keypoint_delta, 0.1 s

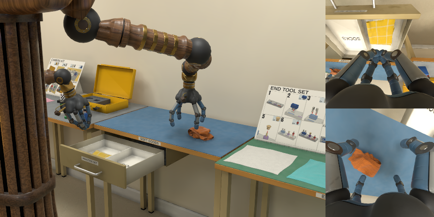R 129 567 1872, -2 100 2, -45 -3 89, 153, tips 0 -87 179, 86 0 179, 0 86 179, -86 0 179. L -405 583 1850, 28 94 21, -95 30 -8, 3, tips 0 11 180, 11 0 181, 0 -12 181, -11 0 180. Base. Camera 795, 0 26 97, 100 0 0

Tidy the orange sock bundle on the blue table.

R537501508510497495497502499t500500500i500500500m500500500r500500500 L500500500504499500495501500t500495497i492499495m500508495r508499496 B500500500
